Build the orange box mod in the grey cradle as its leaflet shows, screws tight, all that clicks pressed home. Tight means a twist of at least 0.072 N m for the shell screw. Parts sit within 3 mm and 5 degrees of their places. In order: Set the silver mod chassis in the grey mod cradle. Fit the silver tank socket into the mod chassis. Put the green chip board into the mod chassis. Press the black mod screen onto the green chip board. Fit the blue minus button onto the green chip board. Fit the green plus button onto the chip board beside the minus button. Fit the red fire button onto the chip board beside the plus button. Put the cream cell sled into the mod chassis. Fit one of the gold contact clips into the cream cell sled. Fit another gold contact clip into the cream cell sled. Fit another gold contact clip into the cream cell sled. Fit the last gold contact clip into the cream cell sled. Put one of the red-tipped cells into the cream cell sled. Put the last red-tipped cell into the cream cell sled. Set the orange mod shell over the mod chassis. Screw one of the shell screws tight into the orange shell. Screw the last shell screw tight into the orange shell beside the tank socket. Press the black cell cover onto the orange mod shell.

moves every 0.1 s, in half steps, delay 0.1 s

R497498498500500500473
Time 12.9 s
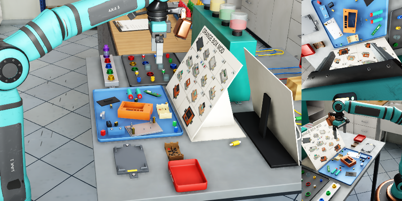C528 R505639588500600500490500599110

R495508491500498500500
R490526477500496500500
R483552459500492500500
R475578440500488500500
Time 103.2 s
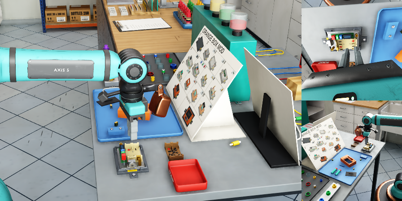C528 R484679525501600499465501594015

R453498633502448501500
R453498633502450501500
R454500629502450501500
R458500614502456501500
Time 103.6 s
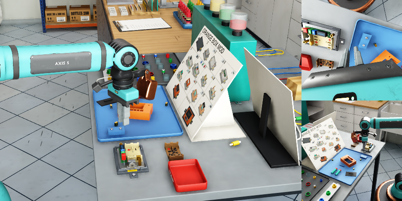C528 R477679547500600499439501579015

R465504594503462500500
R474516566503474500500
R483528542502482501500
R490526523
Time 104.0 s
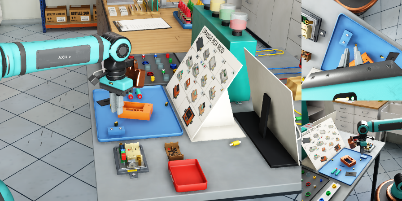C528 R471681565501600499421501562015

R495516509
hold
hold
hold
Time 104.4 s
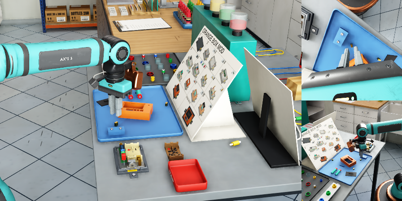C528 R470684567500600499420500560015

R498514499
R498530499
R498542499
R497544500
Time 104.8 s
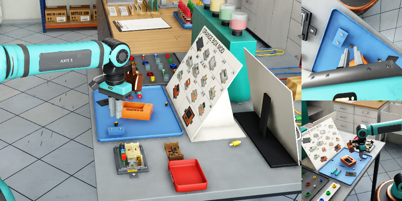C528 R470688567500600500420500560015

R497534500
R497524500
R498512499
hold
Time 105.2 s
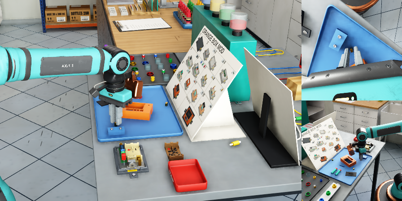C528 R470693567500600500420500560015

hold
R498498499501498498485
hold
hold
R498498499500500500500
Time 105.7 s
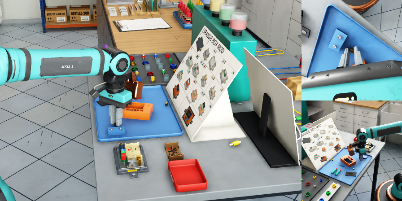C528 R470693567500600500419500559015

hold
hold
hold
hold
R497470500
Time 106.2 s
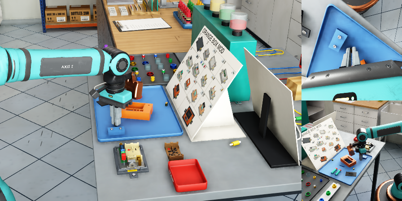C528 R470693567500600500419500559006

R498442496
R502426484500506500500
R505432464500514500500
R515454431500526500500
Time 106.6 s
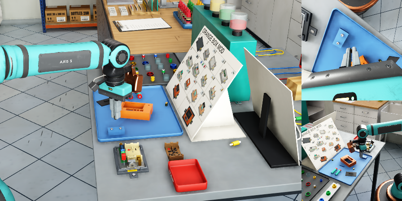C528 R470683565500600500421500561006

R523476402500538500500
R529492378500546500500
R531498368498552499500
R532498360498554499500
